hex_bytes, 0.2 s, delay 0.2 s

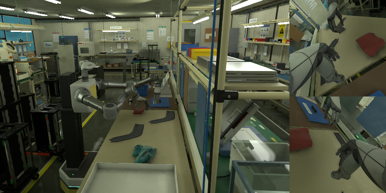R -28 657 1906, 4 100 2, 88 -4 46, 60, tips 12 13 134, 25 89 135, 7 89 135, -11 90 131. L 110 657 2164, -1 100 -4, 10 4 99, 61, tips 12 -12 134, 25 -90 135, 6 -90 135, -11 -90 131. Base. Camera 1560, 0 27 96, 100 1 0

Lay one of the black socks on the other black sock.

7FC7FB7FF8008008006A68008008008008008008008008008008008008017FA7FD8008008006918008008008008008008008008008008008009BB713804
